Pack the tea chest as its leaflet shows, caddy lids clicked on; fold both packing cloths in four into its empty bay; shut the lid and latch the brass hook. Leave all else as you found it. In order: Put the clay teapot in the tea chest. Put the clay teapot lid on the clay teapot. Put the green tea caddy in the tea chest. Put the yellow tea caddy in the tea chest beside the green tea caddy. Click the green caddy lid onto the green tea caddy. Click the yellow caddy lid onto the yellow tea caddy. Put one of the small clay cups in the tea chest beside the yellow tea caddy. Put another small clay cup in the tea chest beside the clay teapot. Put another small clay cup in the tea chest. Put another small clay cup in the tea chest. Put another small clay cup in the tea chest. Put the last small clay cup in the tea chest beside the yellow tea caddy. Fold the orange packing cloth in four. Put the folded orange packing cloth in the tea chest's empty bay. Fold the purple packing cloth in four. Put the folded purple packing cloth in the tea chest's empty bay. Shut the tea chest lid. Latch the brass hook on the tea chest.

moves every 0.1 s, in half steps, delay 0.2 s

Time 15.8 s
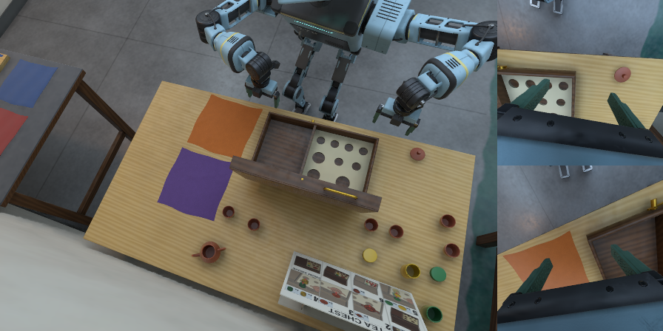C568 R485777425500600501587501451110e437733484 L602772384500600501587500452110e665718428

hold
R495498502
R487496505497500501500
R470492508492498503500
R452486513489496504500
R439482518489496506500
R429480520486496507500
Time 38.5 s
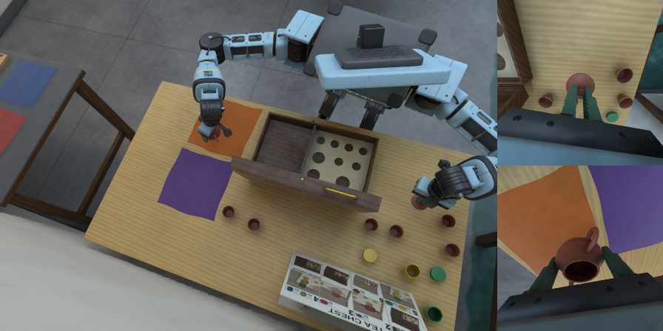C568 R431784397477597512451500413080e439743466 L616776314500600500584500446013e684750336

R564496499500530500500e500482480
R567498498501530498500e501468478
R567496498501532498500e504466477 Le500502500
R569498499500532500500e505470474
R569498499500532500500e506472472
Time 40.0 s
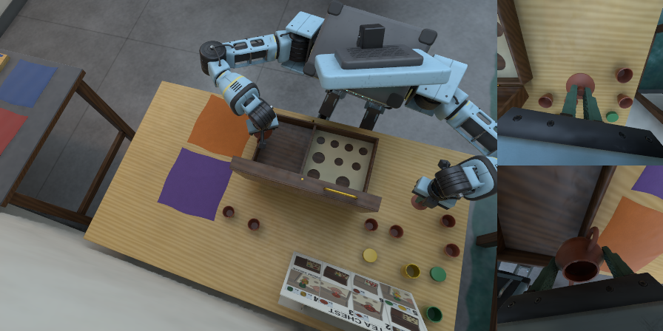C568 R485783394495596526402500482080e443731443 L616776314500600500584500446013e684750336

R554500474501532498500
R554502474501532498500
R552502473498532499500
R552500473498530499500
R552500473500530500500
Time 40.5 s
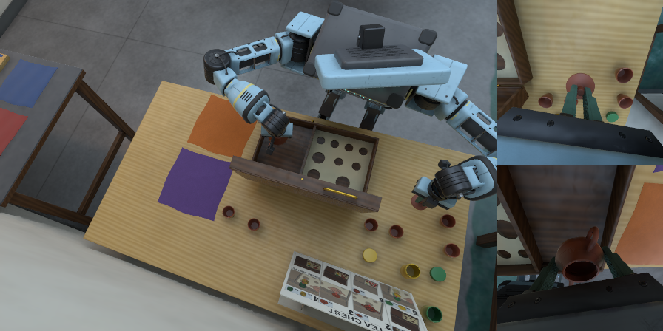C568 R500784387503596526401500513080e447728432 L616776314500600500584500446013e684751336

R553502471500532500500
R553502471500532500500
R552500473500530500500
R552500473498530499500
R553500471498532499500
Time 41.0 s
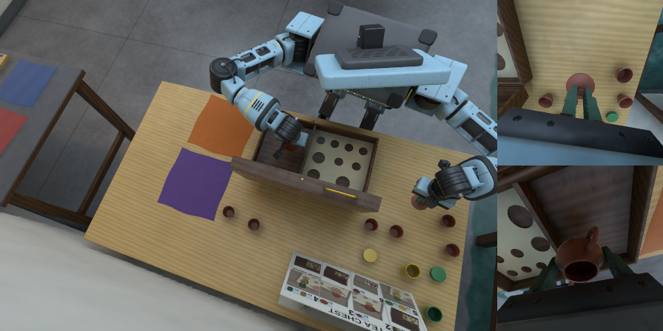C568 R514784379510596524409499542080e453727421 L616776314500600500584500446013e684751336

R551500470501532498500
R550502472501532498500
R550502472500532500500
R553500471498530499500
R553500471498530499500
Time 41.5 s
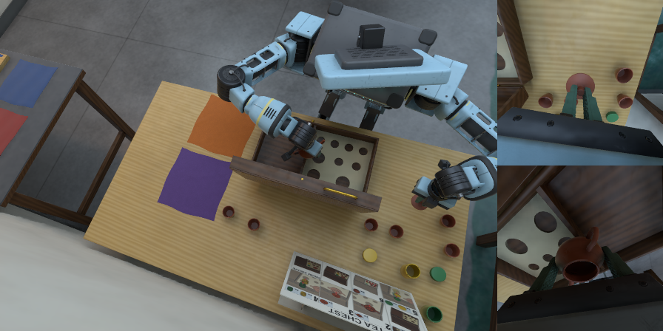C568 R528785371517596520426499567080e460726411 L616776314500600500584500446013e684751336

R550502472500532500500
R551502470500532500500
R552502469500530500500
R550506463500530500500
R548512458498528499500
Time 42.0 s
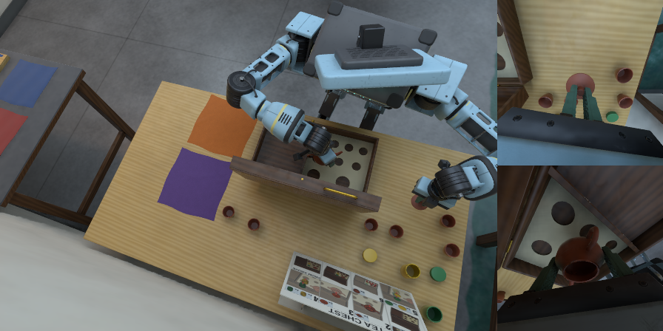C568 R541785364522597514447499585080e469725403 L616776314500600500584500446013e684751336

R547520451498526499500
R545526444500524500500
R542526442500522500500
R535524448500518500500
R524520462500512500500
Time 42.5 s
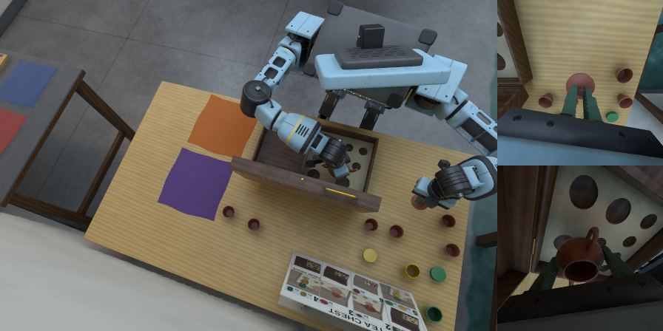C568 R556790350524597508472499596080e481726394 L616776314500600500584500446013e684751336

R513512475498508499500
R506504487
hold
hold
hold
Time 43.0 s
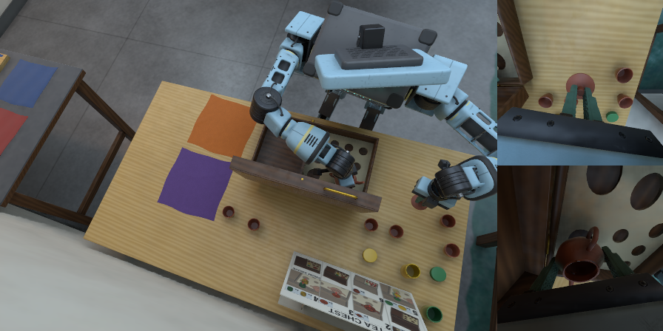C568 R560794342525597505481499598080e489729389 L616776314500600500584500446013e684751336

R500504500
R502508501
R502510501
R500510500
R500512500
R500512500
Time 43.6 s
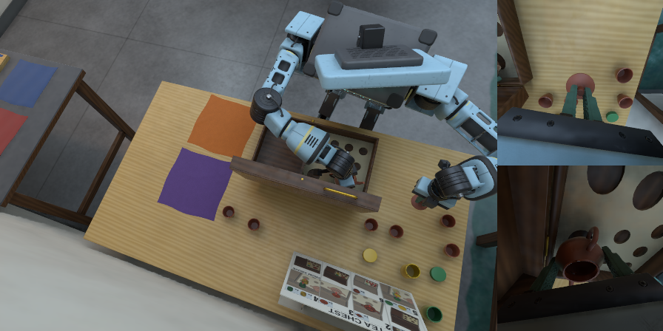C568 R561796342525597505481500598080e489730389 L616776314500600500584500446013e684751336

R502510501
R502510501
R500510500
R500510500
R500508500
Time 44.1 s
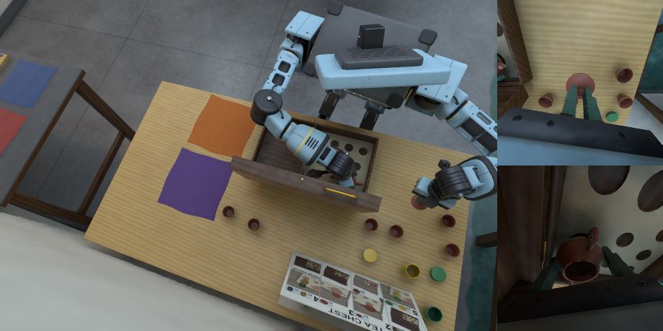C568 R561799342525597505481500598080e490732388 L616776314500600500584500446013e684751336

R500498500
hold
hold
hold
hold
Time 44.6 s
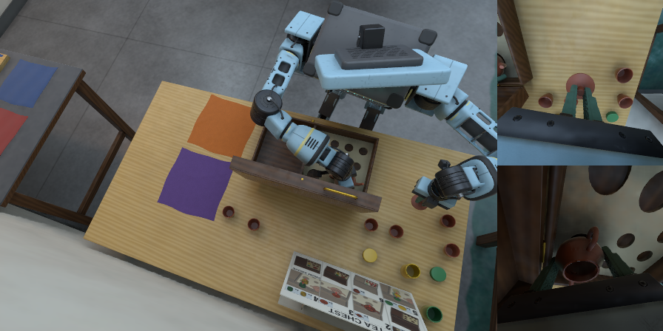C568 R561800342525597505481500598080e490732388 L616776314500600500584500446013e684751336

hold
R500498500499498502500
R500500500497494501500
R500500500497492503500
R500500500494488504500
R500500500492484503500
R499502502492484503500
R501502503494486504500
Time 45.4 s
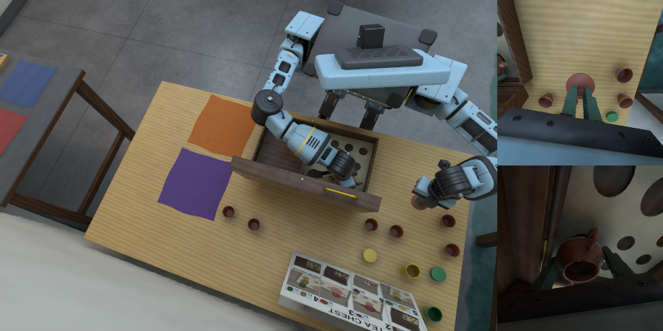C568 R561800342523597505476501597080e490731388 L616776314500600500584500446013e684751336

R500504500497490503500
R500506500
R500508500
R500508500
R500500500
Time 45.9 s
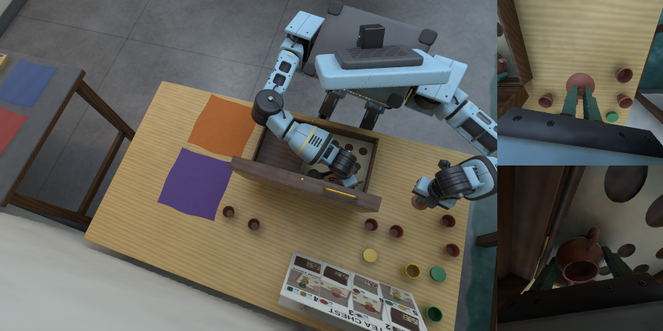C568 R561801342520598502464506593080e491731388 L616776314500600500584500446013e684751336

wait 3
R500498500
hold
hold
R500496500
R499496502
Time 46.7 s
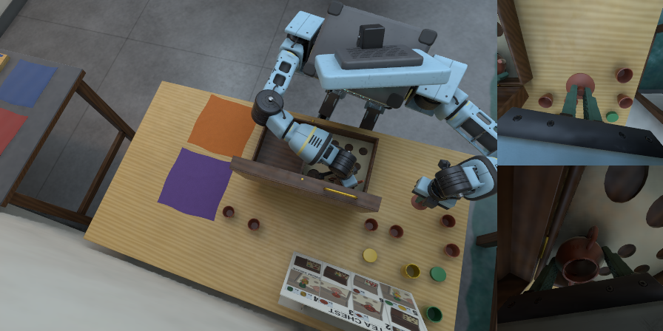C568 R561801342520598502464506593080e491732388 L616776314500600500584500446013e684751336

R498496504499498502500
R498498505500500504500
R498498505502500505500
hold
hold
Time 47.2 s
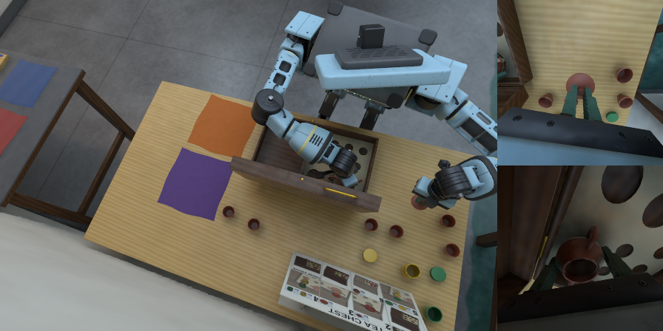C568 R560800343518598502464505593079e491731388 L616776314500600500584500446013e684751336

R499500502
R497500503
R497500503
R498502504
R499506502
R500508500
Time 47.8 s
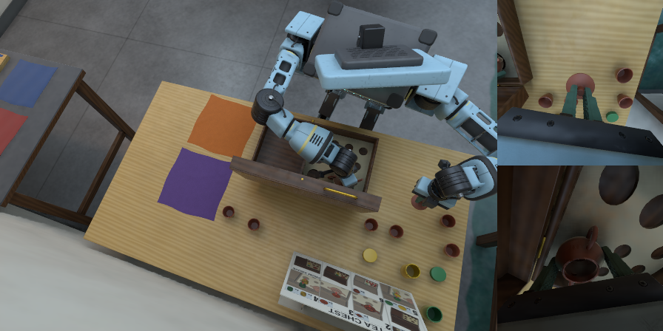C568 R560800344518598503464504593079e491730388 L616776314500600500584500446013e684751336

R500508500
R500506500
R500506500
R500506500
R500508500
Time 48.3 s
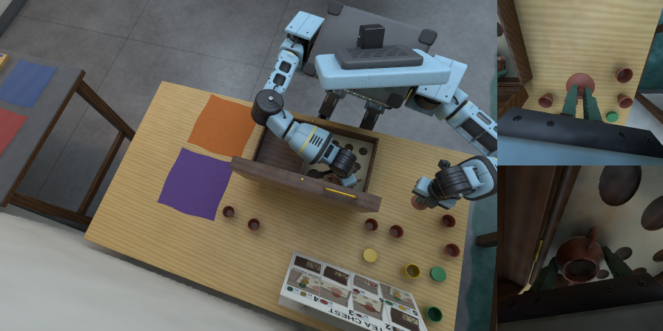C568 R560802344518598503464504593079e491731388 L616776314500600500584500446013e684751336

R500500500
hold
hold
hold
hold
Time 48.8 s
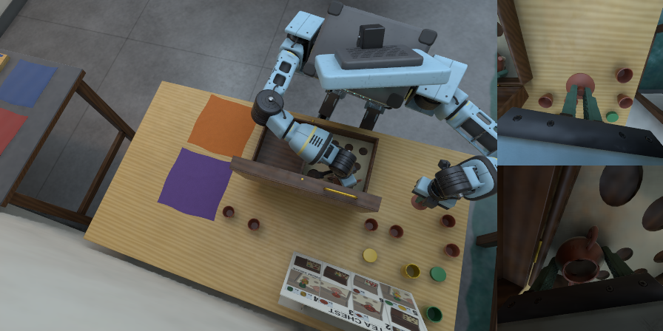C568 R560803344518598503464504593080e491731388 L616776314500600500584500446013e684751336

hold
R500500500500500500507
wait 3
R500496500
R500490500
R500482500
